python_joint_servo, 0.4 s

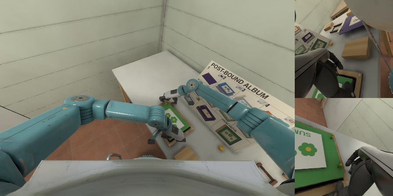R joints 48 33 -60 75 86 -54 -55, 489 -140 856, 1 4 -100, 23 97 4, 30, tips 15 16 107, 16 78 108, 7 44 74. L joints 60 6 -97 100 59 -51 -6, 242 -128 885, -1 3 -100, 21 98 3, 24, tips 16 -19 107, 17 -73 108, 6 -43 69. Torso joints 389. Base. Head 0 54. Camera 115 0 1435, 58 0 -81, 0 -100 0
right.servo_j([0.837, 0.584, -1.050, 1.305, 1.499, -0.951, -0.965])
right.gripper.move(0.030)
right.move_thumb(0.015, 0.016, 0.107)
right.move_index(0.016, 0.078, 0.108)
right.move_middle(0.007, 0.044, 0.074)
left.servo_j([1.045, 0.103, -1.697, 1.750, 1.026, -0.894, -0.104])
left.gripper.move(0.024)
left.move_thumb(0.016, -0.019, 0.107)
left.move_index(0.017, -0.073, 0.108)
left.move_middle(0.006, -0.043, 0.069)
torso.move(0.389)
base.move(0.000, 0.000, 0.000)
head.move(0.001, 0.948)

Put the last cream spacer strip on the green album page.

right.servo_j([0.890, 0.608, -1.036, 1.364, 1.498, -1.008, -0.897])
right.gripper.move(0.029)
right.move_index(0.016, 0.078, 0.107)
left.servo_j([1.049, 0.195, -1.564, 1.837, 0.944, -0.987, 0.247])
left.gripper.move(0.041)
left.move_thumb(0.014, -0.009, 0.117)
left.move_index(0.015, -0.085, 0.118)
left.move_middle(0.006, -0.043, 0.074)
